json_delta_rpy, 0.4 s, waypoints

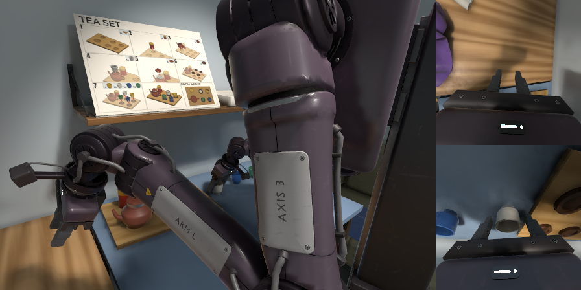R 464 -246 35, 42 -3 -91, 7 100 -1, 72. L 414 346 190, 45 24 -86, 87 -34 36, 30. Base. Camera -45 486 502, 55 -78 -31, -81 -59 5

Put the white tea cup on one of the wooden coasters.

{"right": {"position": {"x": 0.1, "y": 1.2, "z": -1.9}, "grip": 0.58}, "left": {"position": {"x": -0.1, "y": -0.1, "z": 0.0}}}
